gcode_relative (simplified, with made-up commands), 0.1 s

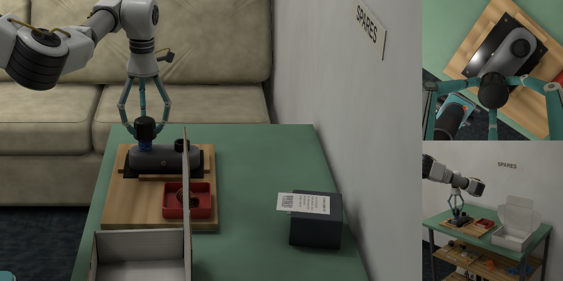R 540 -17 128, 0 0 -100, 6 -100 0, 49, tips 0 -30 198, 27 17 199, -27 16 199. Base. Camera 557 -1605 862, 9 90 -44, 100 -9 1

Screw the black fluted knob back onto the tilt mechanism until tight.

G91 G1 X0.0 Y0.0 Z0.0 A0.0 B0.0 C1.4 S51.7
M100 (index) 1.9 0.9 0.4
M100 (middle) -0.9 0.5 0.2
